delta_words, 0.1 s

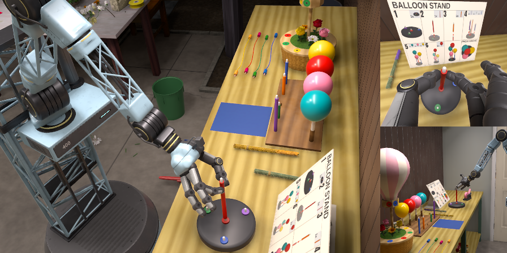R -16 878 727, 69 60 -41, -50 -2 -87, 6, tips 0 -17 175, 30 94 176, 0 13 177, -30 94 176. Base. Camera 1890, -8 66 75, 99 12 0

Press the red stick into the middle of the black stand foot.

R down 10 close 6t500526486i500500500m500459475r500500500 B500500500
